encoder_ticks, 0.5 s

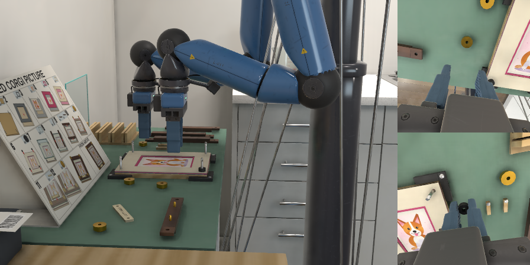R joints -16 -6 111 0 -105 16, 384 -128 61, 1 0 -100, 0 -100 0, 16. L joints -16 -25 134 0 -109 16, 263 163 106, 0 0 -100, 0 -100 0, 42. Torso joints 739. Base. Camera 123 1350 418, 7 -97 -23, -100 -7 0
1863,1980,3308,2046,859,2232,16,1870,1762,3577,2050,803,2227,42,739,0,0,2048

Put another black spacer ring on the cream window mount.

1788,2060,3291,2048,792,2312,9,2109,1846,3499,2042,800,1988,42,739,0,0,2048
